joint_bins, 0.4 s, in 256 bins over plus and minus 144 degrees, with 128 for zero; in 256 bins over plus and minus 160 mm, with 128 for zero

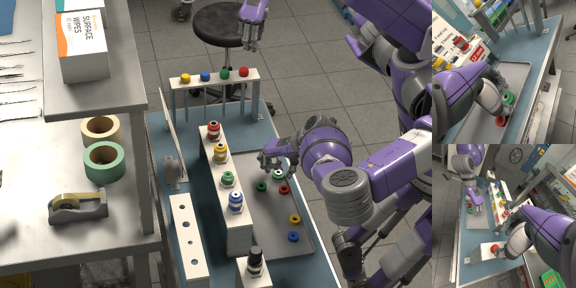R joints 150 87 -101 118 118 -78 -22, 375 -287 273, 0 0 -100, 56 83 0, 40, tips 15 19 125, 24 74 125, 6 75 125, -10 40 66. L joints 109 31 -109 133 37 -65 78, 361 -26 36, -1 0 -100, -77 64 1, 42, tips 15 -18 125, 24 -75 126, 6 -75 126, -10 -40 66. Torso joints 463. Base. Camera 773 1155 1268, -15 -72 -68, -98 19 1

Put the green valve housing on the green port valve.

128 128 128 128 128 128 128 108 128 128 128 128 128 128 128 128 128 128 128 128 127 128 128 128 127 128 128 99 128 125 128 128 131 128 128 131 128 128 128 128 128 128 128 128
